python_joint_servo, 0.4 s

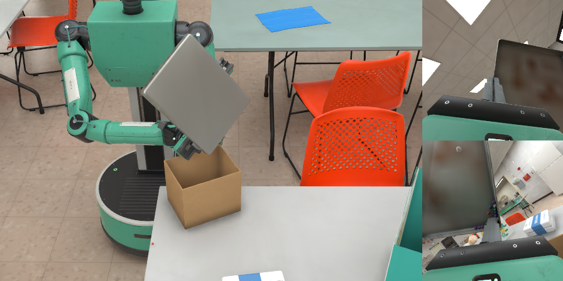R joints 60 -11 -69 69 -53 -34 -51, 708 306 273, 76 57 32, 64 -58 -50, 0. L joints 32 4 12 123 -143 15 -82, 596 336 493, 61 0 79, 64 -58 -50, 3. Torso joints 512. Camera 2031 394 1275, -80 -5 -59, -4 100 -3
right.servo_j([1.055, -0.198, -1.203, 1.206, -0.934, -0.586, -0.895])
right.gripper.move(0.000)
left.servo_j([0.557, 0.072, 0.202, 2.150, -2.496, 0.270, -1.440])
left.gripper.move(0.003)
torso.move(0.512)

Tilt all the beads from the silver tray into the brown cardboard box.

right.servo_j([1.032, -0.102, -1.244, 1.466, -0.782, -0.716, -1.061])
left.servo_j([0.558, 0.073, 0.199, 2.145, -2.492, 0.253, -1.440])
left.gripper.move(0.000)
